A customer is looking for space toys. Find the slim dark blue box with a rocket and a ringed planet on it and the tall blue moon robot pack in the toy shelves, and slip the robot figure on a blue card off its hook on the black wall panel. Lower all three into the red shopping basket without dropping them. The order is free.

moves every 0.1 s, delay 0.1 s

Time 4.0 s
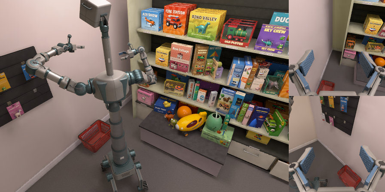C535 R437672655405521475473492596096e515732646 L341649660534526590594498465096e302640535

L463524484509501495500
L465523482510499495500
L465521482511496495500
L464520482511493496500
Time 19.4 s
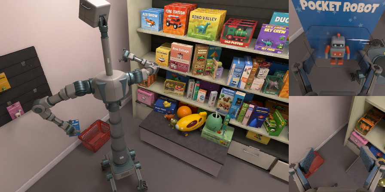C535 R442712722483564575597500523096e521704655 L321833559487585551597500524087e294715519

B529507457
B535507448
B540508440
B544508433
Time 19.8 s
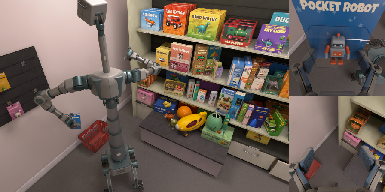C535 R457712731493564576600500509096e526704653 L314833586495585553599500510087e284715547

B547508428
R502499500500500500500 L502498500 B549508425
B551509423
B552509422
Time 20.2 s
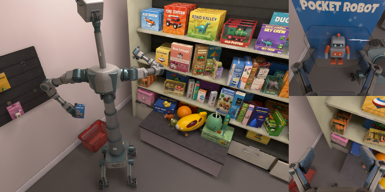C535 R484712738511564576599500486096e535704648 L313833629507585552599500488087e275715596

B550509424
B549509426
B545508432
B542508436
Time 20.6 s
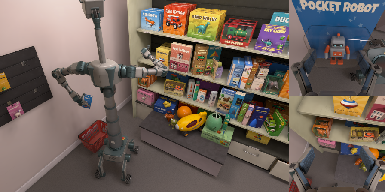C535 R514712740528564571593500464096e542704640 L323833673518585549594500465087e278715651

R502499497 B537507444
B532507452
B525505461
B518504472
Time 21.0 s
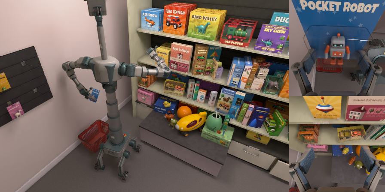C535 R535712737539565566586500449096e547704633 L335833703526585546587500450087e288715690

B512503482
B505501492
hold
hold
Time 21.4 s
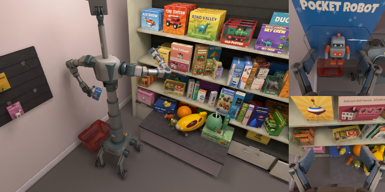C535 R541712735542564564584500445096e548704630 L340833710528585544584500446087e293715703

hold
hold
hold
hold
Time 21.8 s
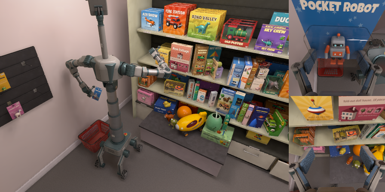C535 R541712735542564564584500445096e548704631 L340833710528585545584500447087e293715703

hold
hold
R500500498 L500499499
R500503499e500504501 L500503499e498504497
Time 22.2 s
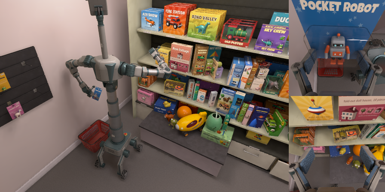C535 R541712735542564564584500445096e548704631 L340833710528585545584500447087e293715703

R501507499e500509501 L500507499e496509495
R501511498e500514501 L500511499e496513495
R500515498e500517501 L500515499e497517495
R500519498e500520501 L500519499e498521495
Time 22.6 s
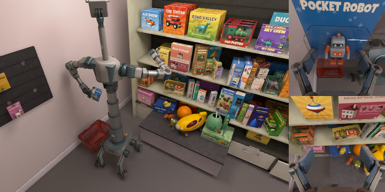C535 R541717735542564564584500445096e548707631 L340838710528585545584500447087e292719701

R500523499e500522500 L500522499e499523496
R500523499e500522500 L500523499e499524496
R500521499e500522501 L500521499e499523497
R500520498e500522501 L500520499e499522497
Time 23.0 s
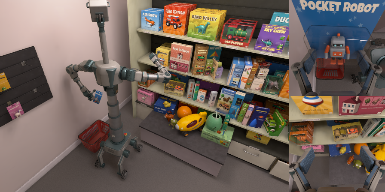C535 R541727735542564564584500445096e548717631 L340848710528585545584500447087e292729699

R500520498e500522501 L500520499e499522498
R501520498e500522501 L500520498e499522498
R501520499e500522501 L500519499e499521498
R500519499e500520501 L500518499e499519498
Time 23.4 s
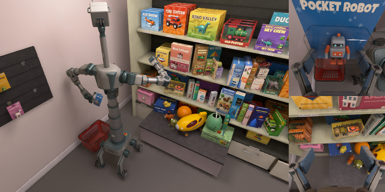C535 R541737735542564564584500445096e548726630 L340858710528585545584500446087e291739698

R500517499e500519501 L500517499e499519498
R500517498e500520501 L500517499e499519499
R500519498e500521501 L500519499e499520499
R500519499e500521501 L500518499e499520499
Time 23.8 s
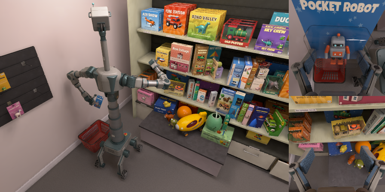C535 R541746735542564564584500445096e548735631 L340867710528585545585500447087e291748697

R501518499e500520502 L500517499e499519499
R501519499e500520501 L500518499e499520499
R500519498e500521501 L500519498e499521499
R500519498e500521502 L500519499e499521499
